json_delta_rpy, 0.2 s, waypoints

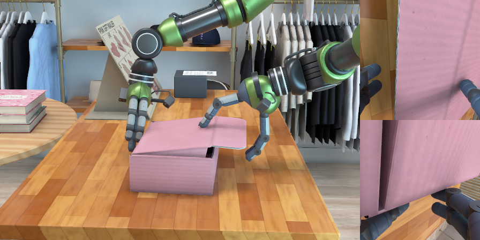R 529 -35 50, 3 74 -67, -21 66 72, 28, tips 0 -23 145, 12 22 147, -12 22 147. L 317 10 74, 54 -4 -84, 84 -4 54, 102, tips 0 61 145, 12 -58 147, -12 -58 147. Base. Camera 370 1125 422, 4 -96 -27, -100 -5 0

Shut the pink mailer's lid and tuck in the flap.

{"right": {"position": {"x": -0.2, "y": 0.1, "z": 0.1}, "thumb": {"thumb_x": 0.0, "thumb_y": 0.1, "thumb_z": 0.0}, "index": {"index_x": 0.0, "index_y": 0.1, "index_z": 0.0}, "middle": {"middle_x": 0.0, "middle_y": -0.4, "middle_z": -0.1}}, "left": {"position": {"x": -0.4, "y": 0.3, "z": -0.6}, "rotation": {"roll": 0.1, "pitch": 0.1, "yaw": 0.0}, "grip": 0.78, "thumb": {"thumb_x": 0.0, "thumb_y": -3.0, "thumb_z": 0.0}, "index": {"index_x": 0.0, "index_y": -0.3, "index_z": -0.7}, "middle": {"middle_x": 0.0, "middle_y": -0.4, "middle_z": -0.7}}}
